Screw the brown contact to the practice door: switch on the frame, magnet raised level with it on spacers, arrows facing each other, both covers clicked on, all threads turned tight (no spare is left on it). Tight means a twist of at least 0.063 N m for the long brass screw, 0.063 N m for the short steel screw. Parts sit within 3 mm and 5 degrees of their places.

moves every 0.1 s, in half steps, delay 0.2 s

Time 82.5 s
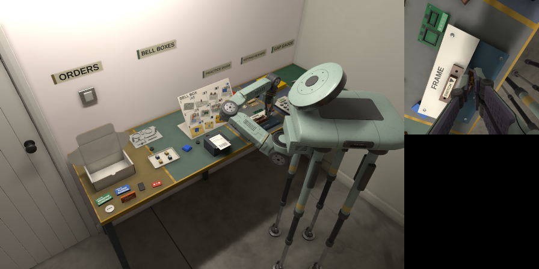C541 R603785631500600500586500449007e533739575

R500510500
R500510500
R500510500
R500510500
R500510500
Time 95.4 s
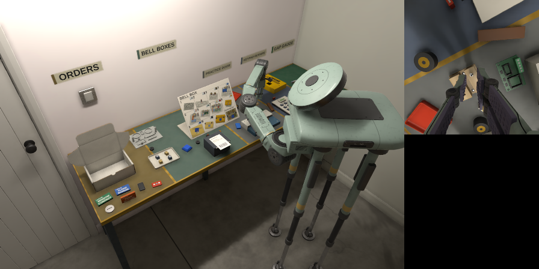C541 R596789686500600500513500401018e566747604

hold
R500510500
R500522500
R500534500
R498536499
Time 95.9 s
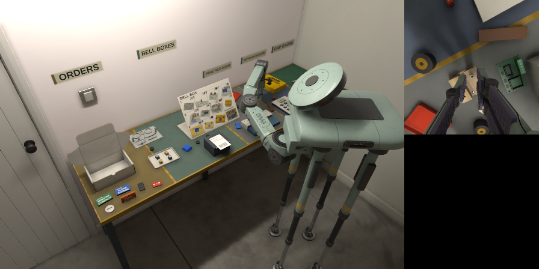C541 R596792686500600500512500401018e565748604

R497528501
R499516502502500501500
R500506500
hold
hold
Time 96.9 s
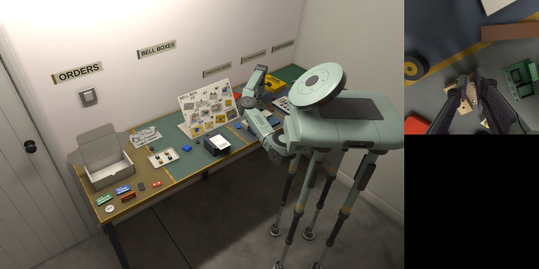C541 R596798687500600500512500401008e563751603

hold
hold
hold
hold
hold
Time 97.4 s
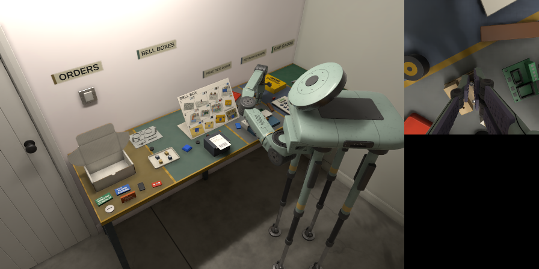C541 R596798686500600500512500401007e563751603

R499482497502496501500
R500462491504492500500
R500438478516480499500
R501422462526468497500
R501420445532460494500
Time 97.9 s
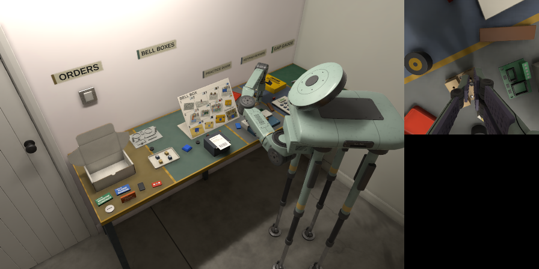C541 R596790684499600506520506402007e559747600

R503432430531456491500
R505454413521456488500
R504474402508456488500
R503492394488454488500
R504508393472452489500e480492472
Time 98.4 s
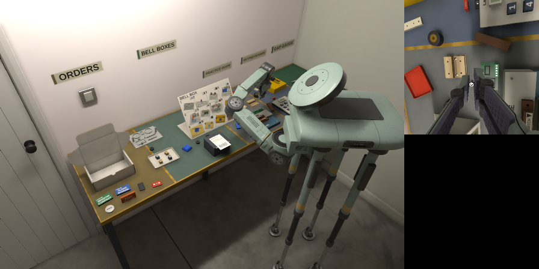C541 R597775664499596529557525422007e539736580

R504526402464454491500e489500486
R503538412463458493500
R503538439473470496500
R502530465484482497500
R502518487492492498500
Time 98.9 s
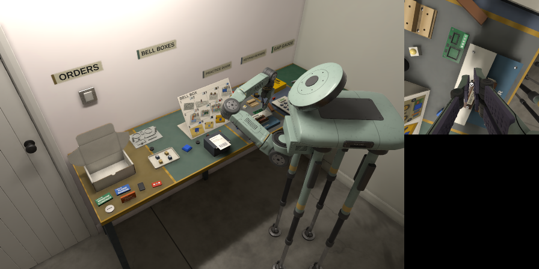C541 R598781640499600504584503446007e535735574

hold
hold
R500500500
hold
R500504500
R500508500
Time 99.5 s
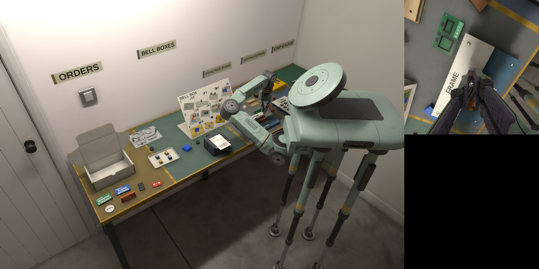C541 R598783638500600500586500449007e535736574

R500510500
R500510500
R500510500
R499510502
R499510502
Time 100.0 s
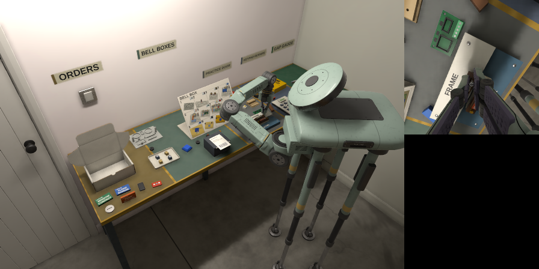C541 R598786638500600500586500449007e534737575

R500510500
R500510500
R500508500
R500508500
R500510500
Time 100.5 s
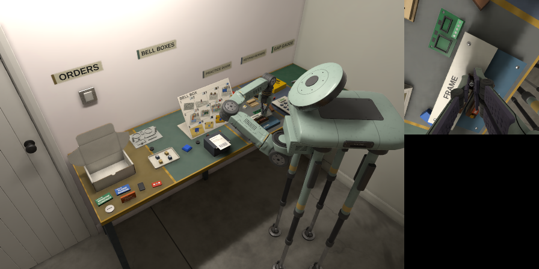C541 R598789638500600500586500449007e534738575

R500510500
R500508500
R500500500500500500500
hold
hold
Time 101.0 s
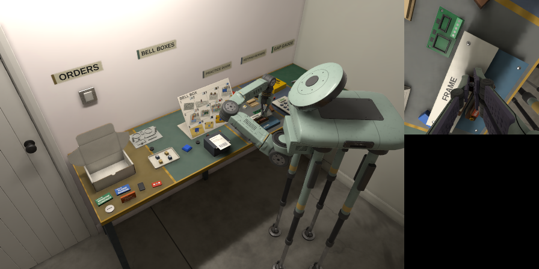C541 R598790638500600500586500449007e534738575

hold
hold
hold
R500500500500500500510
R500500500500500500508
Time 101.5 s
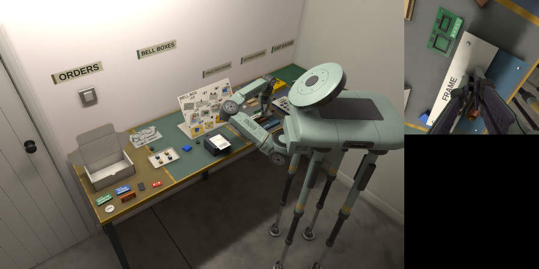C541 R598790638500600500586500449007e534738575

hold
hold
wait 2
R500494500
R500488500
R500478500
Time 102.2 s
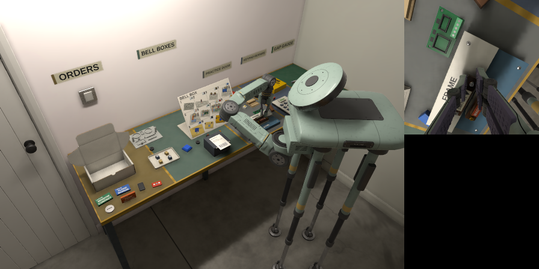C541 R598789638500600500586500449015e534738575

R500474500500498500540
R497482496500490500540
R498494490500478500540
R498500481500460500540
R494502475500444500540e487508487
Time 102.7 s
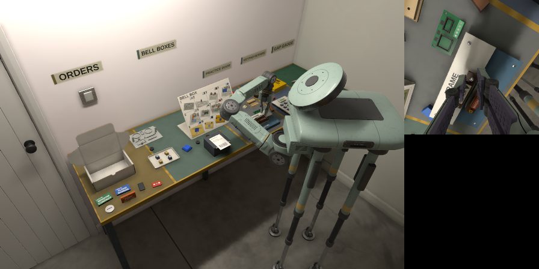C541 R598785637500600500589500454026e534735573

R494504472500438500540e483512485
R494504471500436500540e486500480
R494502471500436500500e486506484
R494502471500434500500e486506482
R494502472498434499500e489496477
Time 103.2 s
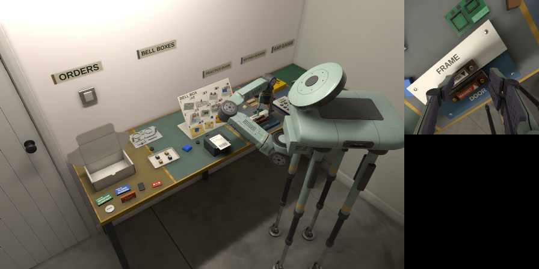C541 R597785630500600500600500505070e531736569

R495502473498440499500e487508485
R497502479500454500500e488512492
R498502486500468500500e495502493
R499500493500484500500
hold
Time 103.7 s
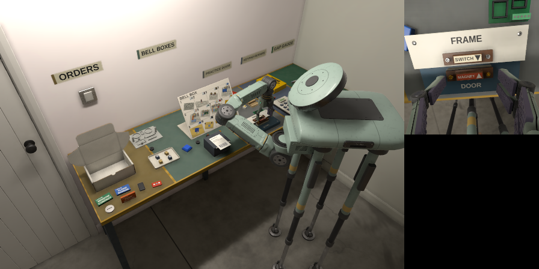C541 R595786624500600500584500554088e528737564

hold
hold
R500508500
R500518500497500501500
R500520500
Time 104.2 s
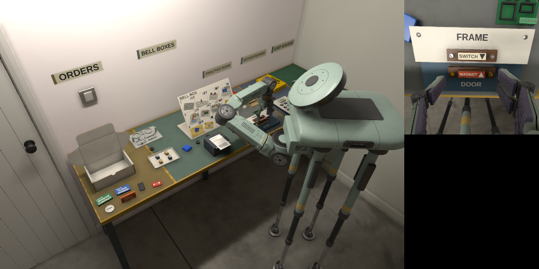C541 R595787623500600500582500558088e528737564

R500516500500500500497
R500514500
R500510500500502500481
R500504500500506500500
R500500500500512500500
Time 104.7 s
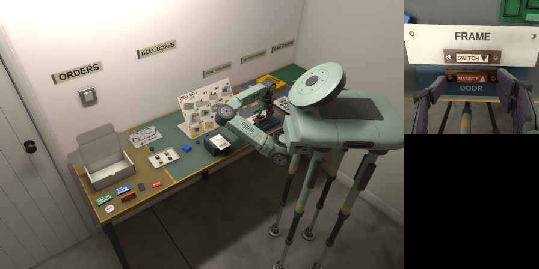C541 R595791623500600499582501557081e527738565

R500500500500522500500
R498500499500530500487
R498500499500538500500
R499500497500542500500
R499500497500536500500
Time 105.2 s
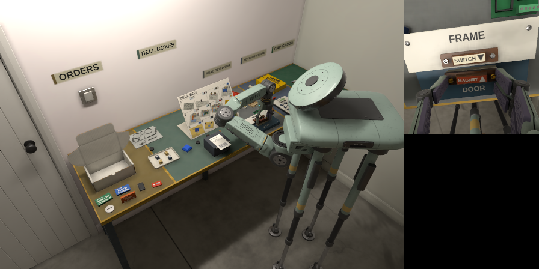C541 R595791623500600500592500540078e526740565

R501500498500518500508
R500502500497490501500
R502502501497466501500e504492502
R504500502499454502500
R502500501502456501496
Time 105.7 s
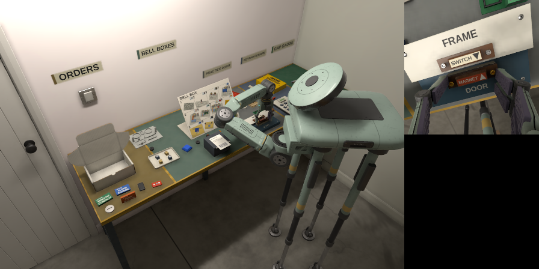C541 R595791623500600499591500541085e526741566

R500500500500472500500
R500500500500490500482
R500500500500516500500
R498500499500536500500
R498500499500544500500
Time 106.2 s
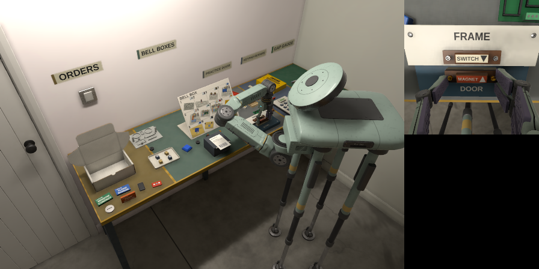C541 R595791623500600500585500552080e527739565

R498500499500544500500
R498500499499530502500
R501500498499514502508
R501502498499488502500
R503502499499466502500e503492499
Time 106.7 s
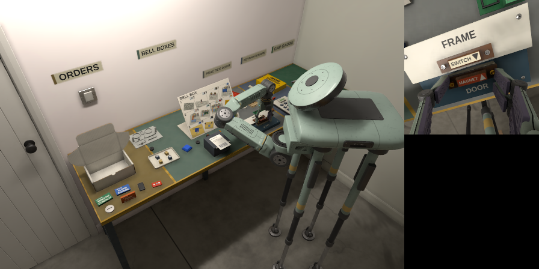C541 R595791623500600500597500526076e526742566

R503500499500454500500
R502500501500456500496
R502500501500470500500
R502500501500490500483
R498500499498516499500
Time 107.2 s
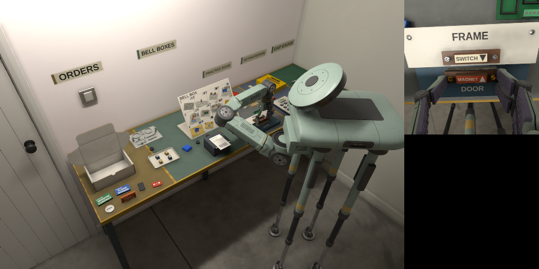C541 R595791623500600500583500556081e527739565

R498500499498538499500
R498500499500546500500
R499500497500544500500
R499500497500532500500
R501500498499516502508
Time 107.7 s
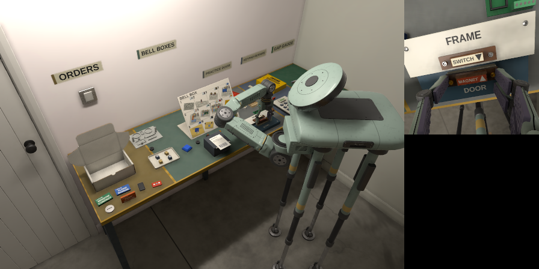C541 R595791623500600500595500532077e526742565

R501502498500488500500
R503502499498464499500
R504502502497454501500e506484501
R501500503499456502496
R500500500500470500500
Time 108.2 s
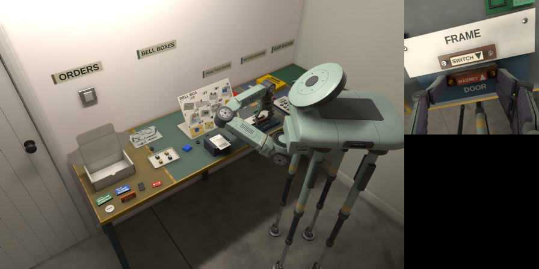C541 R595791623500600499587500549085e527740565

R500500500500488500483
R500500500500516500500
R498500499500534500500
R501500498500528500500
R501500498500512500500
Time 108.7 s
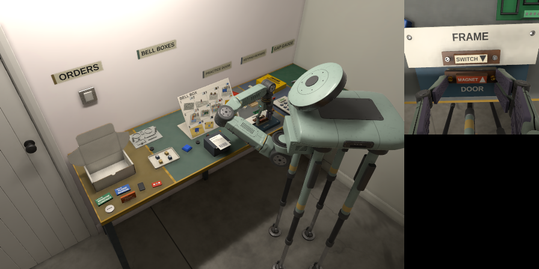C541 R595791623500600499588500547080e527740565

hold
hold
hold
R500500500500518500500
R498500499500534500500
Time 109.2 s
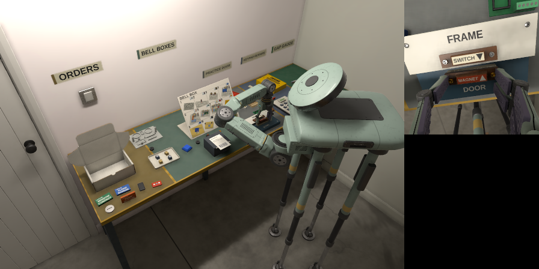C541 R595791623500600500591500542078e527740565

R498500499500532500500
R500500500499514502508
R501502498499488502500
R503502499500466500500e503492499
R504500502500456500500
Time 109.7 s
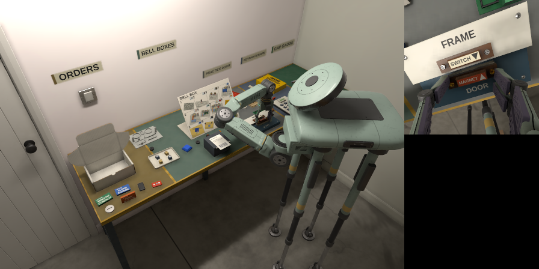C541 R595791623500600500595500530081e526742565

R502500501500456500496
R500500500500470500500
R500500500500490500483
R500500500500516500500
R498500499500536500500
